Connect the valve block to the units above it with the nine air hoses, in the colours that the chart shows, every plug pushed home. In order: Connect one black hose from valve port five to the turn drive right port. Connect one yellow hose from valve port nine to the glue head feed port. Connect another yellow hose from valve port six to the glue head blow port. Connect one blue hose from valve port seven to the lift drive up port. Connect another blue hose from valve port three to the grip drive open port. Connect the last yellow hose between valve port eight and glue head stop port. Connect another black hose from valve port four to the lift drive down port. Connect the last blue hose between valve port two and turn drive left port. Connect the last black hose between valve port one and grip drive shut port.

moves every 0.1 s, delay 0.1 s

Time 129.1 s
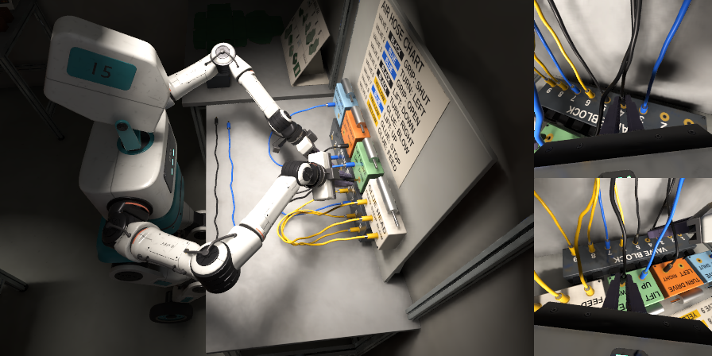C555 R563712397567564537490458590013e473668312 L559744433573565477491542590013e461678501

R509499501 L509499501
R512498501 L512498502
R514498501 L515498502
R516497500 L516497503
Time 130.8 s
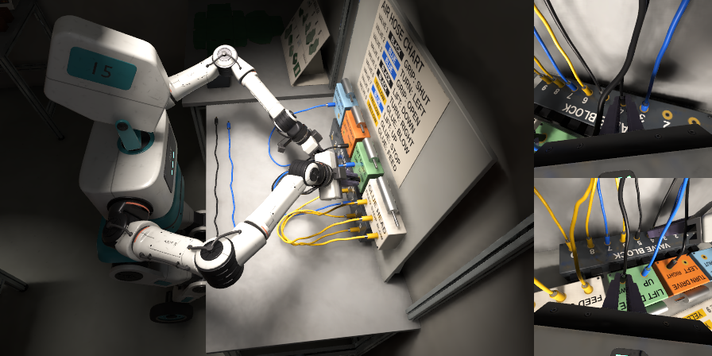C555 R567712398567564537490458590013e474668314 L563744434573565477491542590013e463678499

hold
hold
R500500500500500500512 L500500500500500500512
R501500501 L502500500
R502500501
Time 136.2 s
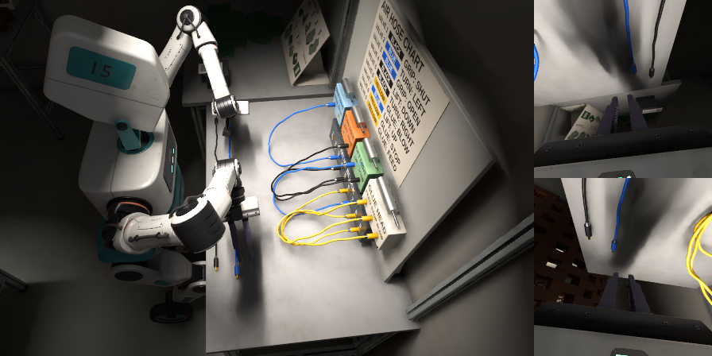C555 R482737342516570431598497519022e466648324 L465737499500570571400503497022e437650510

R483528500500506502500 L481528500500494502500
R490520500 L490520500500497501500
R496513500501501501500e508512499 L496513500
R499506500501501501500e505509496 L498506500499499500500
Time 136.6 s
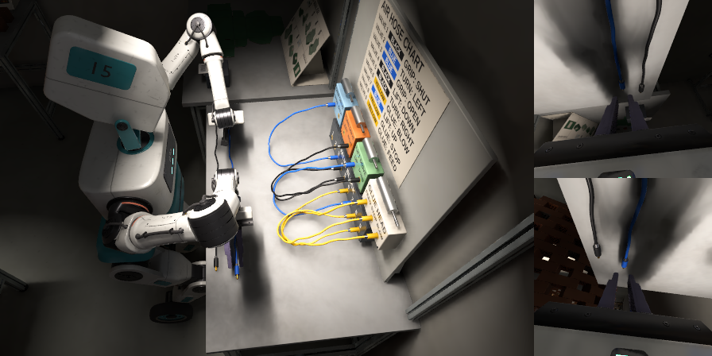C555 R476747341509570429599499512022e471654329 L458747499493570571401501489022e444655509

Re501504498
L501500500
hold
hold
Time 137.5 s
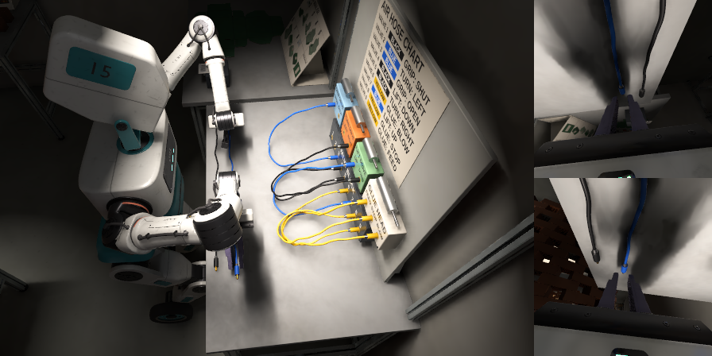C555 R475752342508571430599500511022e474658330 L458752499492571570401500488022e446658509

R500512500 L500512499
R500508500 L500509500e505509501
R500505500 L500504500e502507503
hold
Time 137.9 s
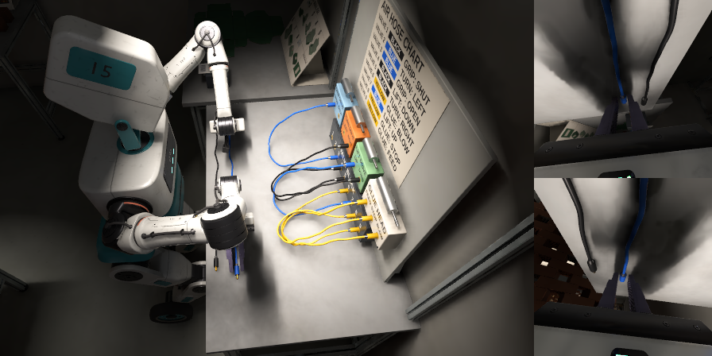C555 R476757342508571430599500511022e477661332 L458757499492570570401500488022e450662508

hold
R500501500500500500478 L500501500500500501478
hold
hold
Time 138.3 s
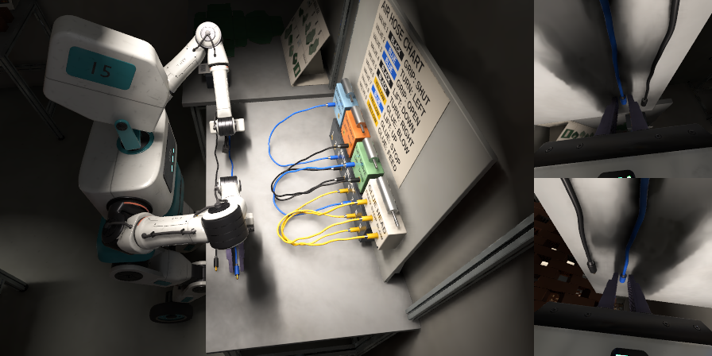C555 R476757342508571430599500511022e477662332 L458757499492571570401500488022e450663508

R500502500
hold
hold
hold
hold
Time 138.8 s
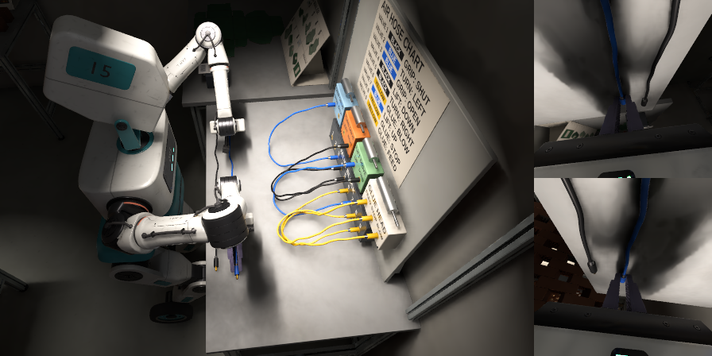C555 R475757342508570429599500511013e477662332 L458757499492570570401500488013e450663508

R501497501 L500497500
R501492501 L500491499
R503482503500498500500 L503482498500501499500
R507474505500497499500 L508475498500503499500
R514468509500495498500 L516468499500506498500
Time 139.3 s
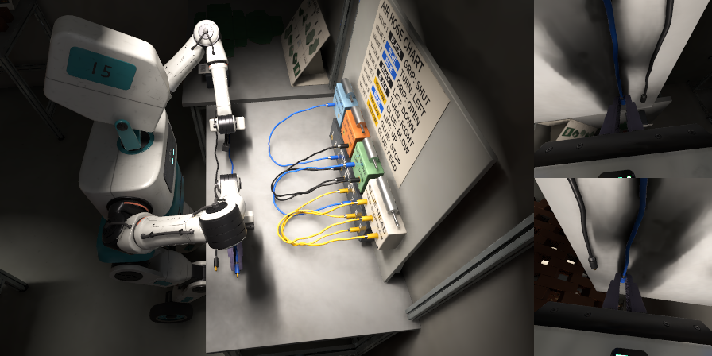C555 R476753342509571430599500512013e475659331 L458753498493571570401500489013e448660509

R521463512500493498500 L524463499500508497500
R528461514501490497500 L531461500501510497500
R532461515501488496500e485481498 L535461500501512497500e482483501
R534461516500487496500e486482500 L537461500500513496500
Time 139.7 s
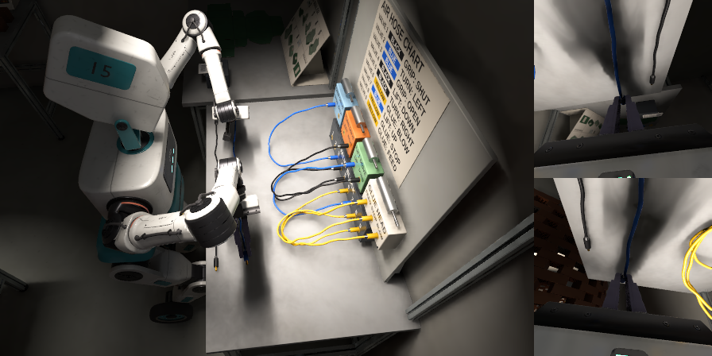C555 R485738348519571432597496523013e470652329 L468738498503571570400504501013e440653511

R535461517500487496500e488485499 L538461500500513495500
R535462518501487496500e488487498 L540462500500514495500
R537464519502486495500e482482501 L541463499499515495500
R538466520502485495500e484483502 L541465499499516495500
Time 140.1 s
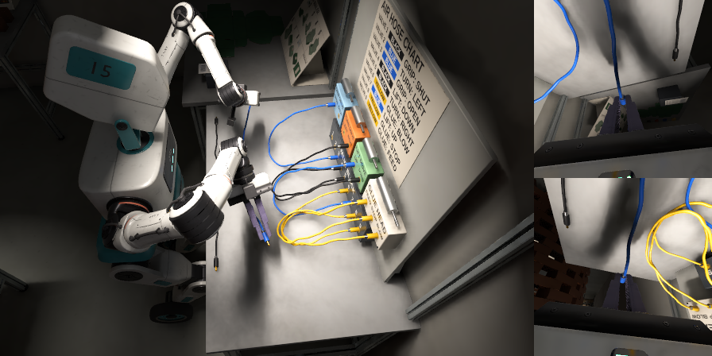C555 R500721355535571438591491541013e464645328 L485721498521571567403510521013e432648512

R537467523502484495500e491491499 L542468497499516495500
R538473527503483495500e497497498 L543473493499517495500
R537478529504483495500 L543477490498517495500
R535483533504483496500 L542483487497518495500
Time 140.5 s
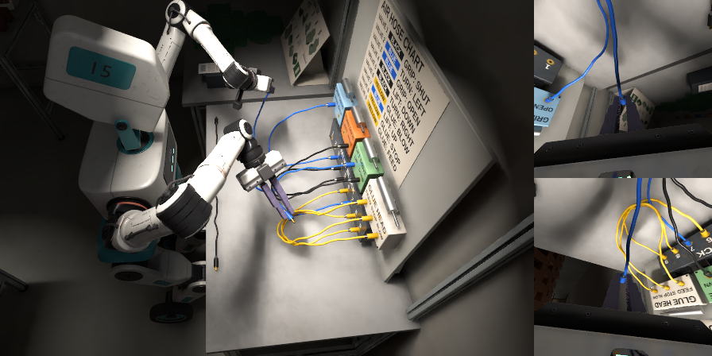C555 R514708364551570449580484558013e460640329 L501708497539570560410516540013e428648515

R533489536504483496500e509509502 L540489483497518495500
R531494539504482496500 L538494480497518495500
R529498541505482496500 L536497477496518495500
R525499543505482496500 L533500476495518496500
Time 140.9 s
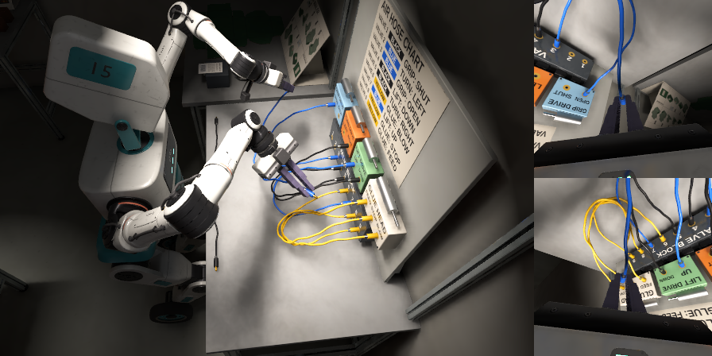C555 R529701379565569468562476575013e463643330 L519701491557569544425523561013e430651516

R522500544505482497500 L530501474495518496500e504509505
R519501544505482497500 L527501472495519496500e504508504
R516502545506483498500 L524501471495519497500
R513501546506483498500 L521502471495518498500
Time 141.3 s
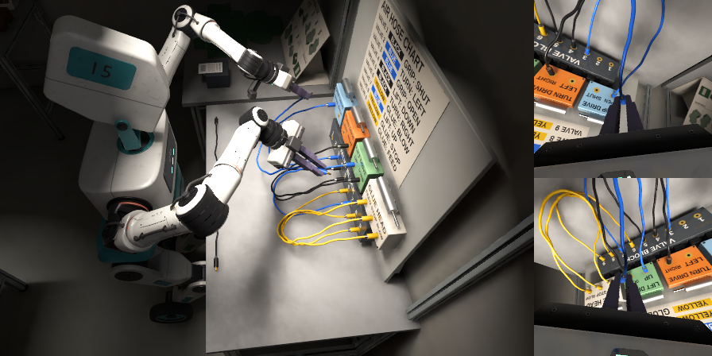C555 R541701400574567495535468588013e467647333 L535700479572567519448533579013e432654518

R511501544506483498500 L518504471494517498500
R509502541505484499500 L514511474495516498500
R507504537504485500500 L512519479496516498500
R506505533503488500500 L510531485497514499500
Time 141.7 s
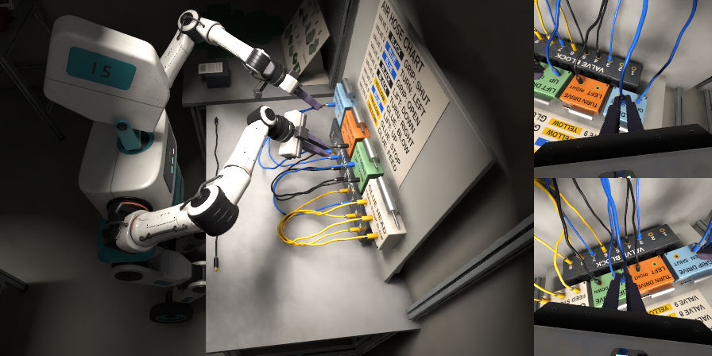C555 R545701417574565516515461591013e472653336 L543702468576565498469539586013e435660520

R507507528502490500500 L507540490498511500500
R506509526501492500500 L505546492500508500500e508517503
R506511525501493499500 L504548492500506500500e510515500
R506512525500494499500 L504547492
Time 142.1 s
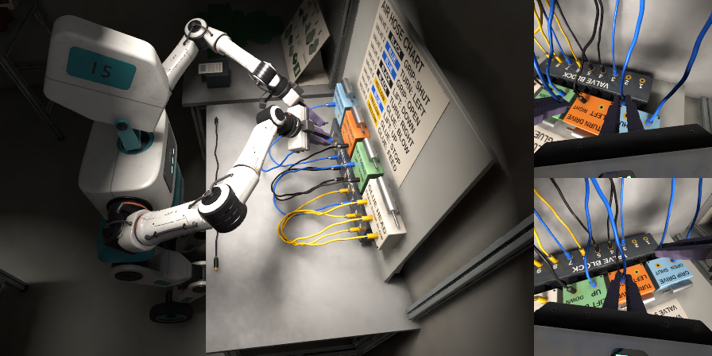C555 R548703431570565530499458591013e476658341 L547716463575564481486542590013e439668522

R506513525500495500500 L505545492500502500500
R506512523 L506538492500501500500
R506510518501498500500 L506529494
R504507511 L505519497
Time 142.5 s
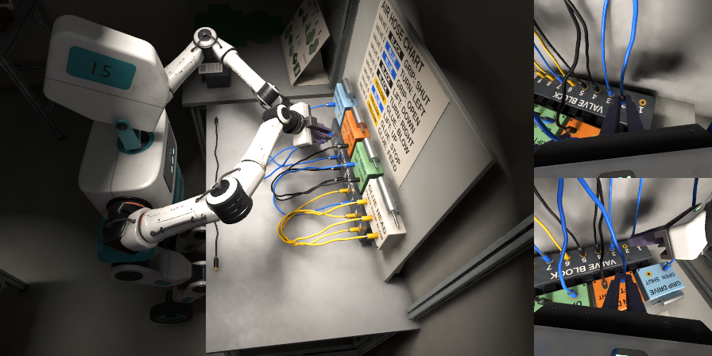C555 R551709443567564536492458590013e478662349 L550738459573564478491542590013e445676521

R503504506 L504511499
hold
hold
hold
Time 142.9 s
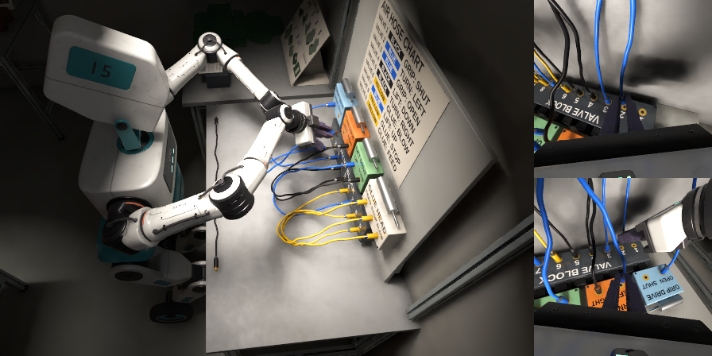C555 R553712447567564537490457590013e479665352 L551744458574564478490542590013e447679519

L500500500
hold
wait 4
R506500500 L507500500
R511501500499500501500 L513500500
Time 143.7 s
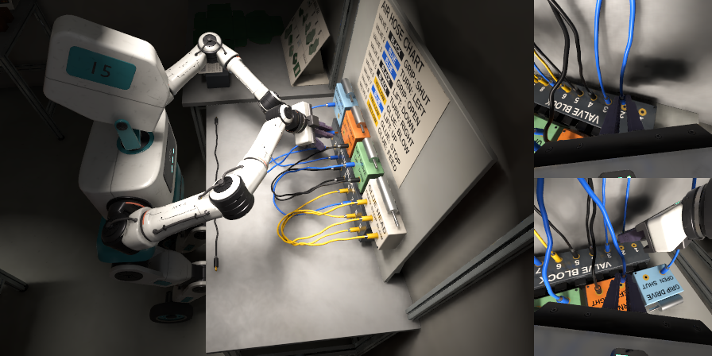C555 R553712446567564538490457590013e479665352 L551744458574564478490542590013e447679519

R512501501 L513500501
R510500501 L510500502
R508500501 L509500501e505498494
R509500501 L509500501e504496494
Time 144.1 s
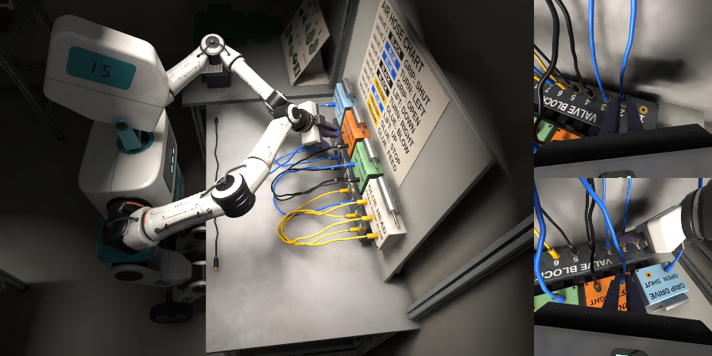C555 R557712447566565537491458590013e479667354 L556744458573564478490542590013e450679517

R510499500 L510499501
R512498500 L512498502
R515498500 L514498502
R516497500 L516497503
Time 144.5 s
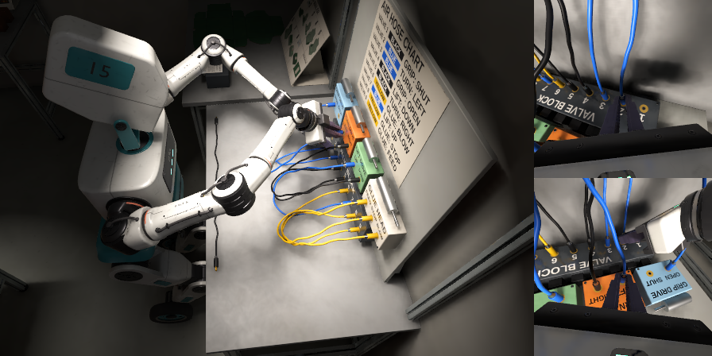C555 R560712447565566537491458591013e480669356 L559744458572565478490542590013e452678514

R519497500 L519496503
R520497500 L518496503
R518496499502501496500
R517497499
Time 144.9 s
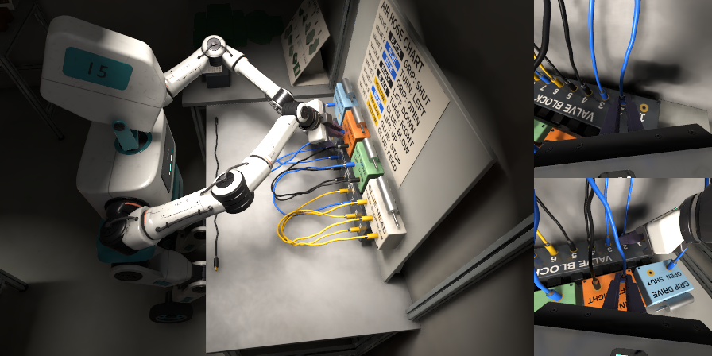C555 R561712447564568537491459591013e480671359 L560744459571567478490542590013e453678513

R511498500 L512497502
R505499500 L506498501
R502500500 L502499500
R499500499e499494497 L500499500
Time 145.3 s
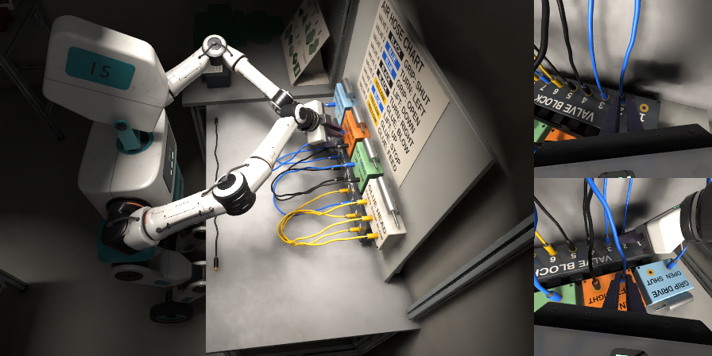C555 R561712447566566537491458590013e480669357 L560744459572565478490542590013e453678514

R499500499e499495499 L500499499
hold
hold
hold
R501500500500500500512 L502499500500500499512
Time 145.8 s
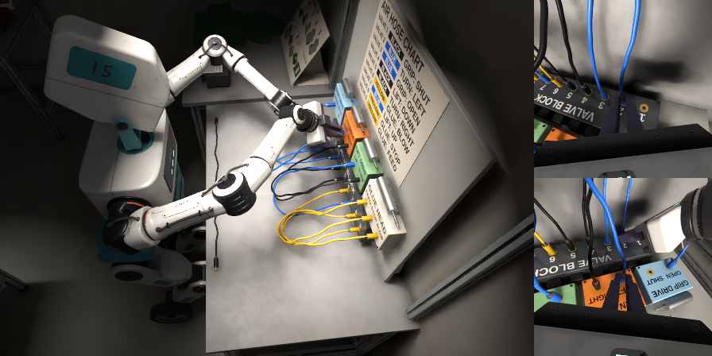C555 R561712447567564538490457590013e480668356 L560744459573564478490542590013e452678514

R503500500 L504499500
hold
hold
hold
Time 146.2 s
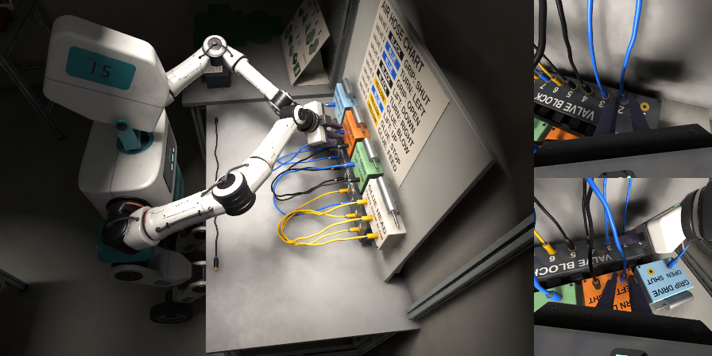C555 R562712447567564538490457590025e480668356 L561744458574564478490542590025e452678514

hold
hold
hold
hold
R496497498 L496498501
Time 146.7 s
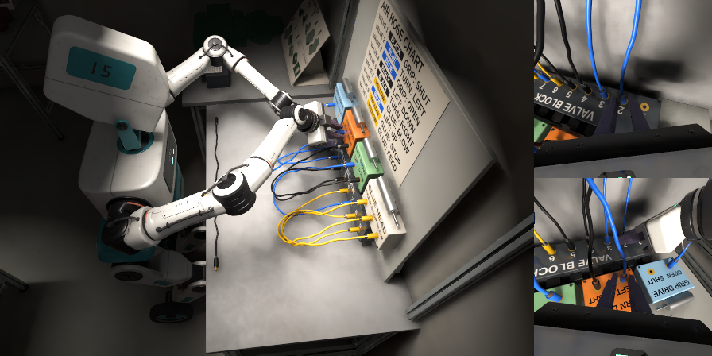C555 R562712447567564538490457590025e480668357 L561744458574564478490542590025e452678514

R492494496 L491493502
R486489491500501500500 L485484504
R481487486 L480476505
R479487479499503501500 L478467506e479481512
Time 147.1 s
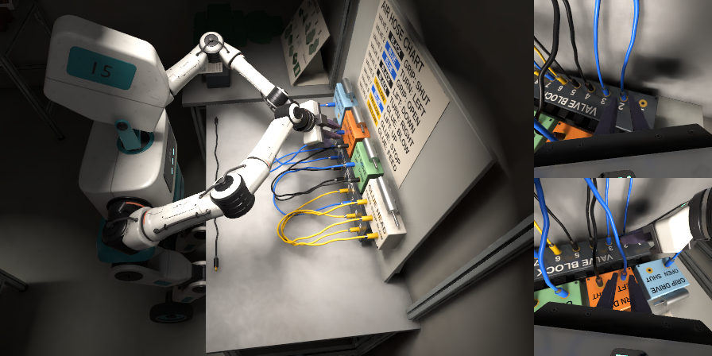C555 R558709445567564537491457590025e479665353 L558741459574564478490542590025e449677517

R480489475499504501500 L479459506500499501500
R483491473500506500500 L482453505500498501500
R487493472500507500500 L487450505500496501500
R489493473500508501500 L490451506500492501500
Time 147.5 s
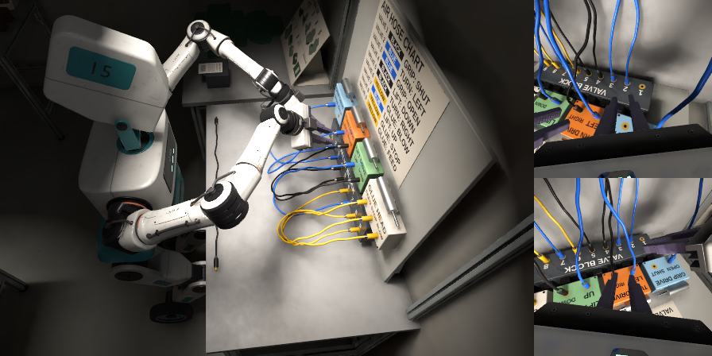C555 R549704433570564532497457590025e476658343 L548721462574564480488542590025e440669521

R491494473499509501500 L491455508501490500500
R491495470498511501500 L490465514502487500500e490479494
R490497468497512501500 L489476522502485501500e490481494
R487499464496514501500e488484495 L486487528503483502500
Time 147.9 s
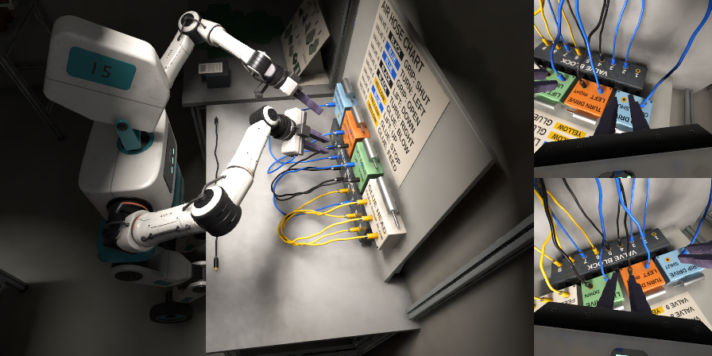C555 R546701422573565523509458590025e473654336 L544704466576564491475541588025e435660520

R485500462495516501500 L482496532504482502500
R483499461494516501500 L479499534505482502500
R481500461495516502500 L476500534505482503500
R478500461495517503500 L473500533505481503500
